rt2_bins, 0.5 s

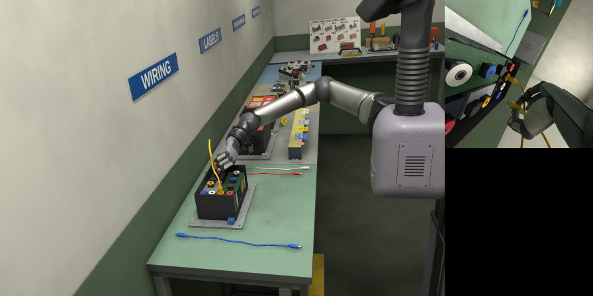R 584 -72 992, 81 36 -47, -42 91 -1, 1, tips 14 29 90, 16 46 91, 6 38 53, -8 36 47. Base. Camera 236 927 1523, 27 -87 -40, -96 -24 -12

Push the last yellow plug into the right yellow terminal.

0 137 129 117 131 122 138 255 128 128 128 128 128 128 128 128 128 128 128 128 128 128 128
